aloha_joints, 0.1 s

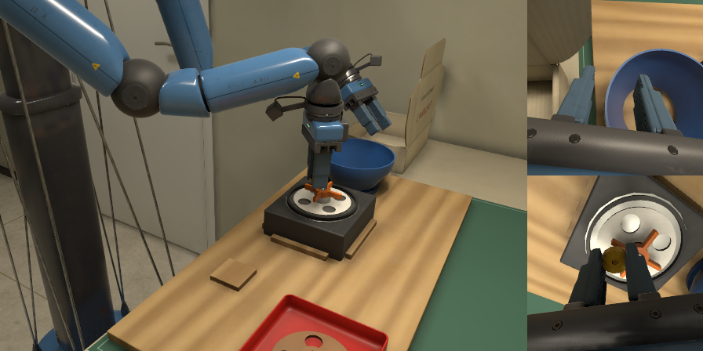R joints -40 39 66 0 -105 -5, 522 152 149, 0 0 -100, -71 71 0, 25. L joints 48 8 102 39 -81 127, 509 487 148, 73 -11 -67, -15 -99 0, 45. Torso joints 767. Base. Camera 882 -565 557, -50 74 -46, 82 57 2
[0.842, 0.135, 1.775, 0.683, -1.411, 2.212, 0.47, -0.693, 0.688, 1.149, 0.002, -1.840, -0.089, 0.26, 0.767, 0.000, 0.000, 0.000]

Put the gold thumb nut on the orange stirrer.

[0.842, 0.135, 1.776, 0.683, -1.411, 2.212, 0.47, -0.730, 0.733, 1.064, 0.000, -1.791, -0.180, 0.00, 0.767, 0.000, 0.000, 0.000]
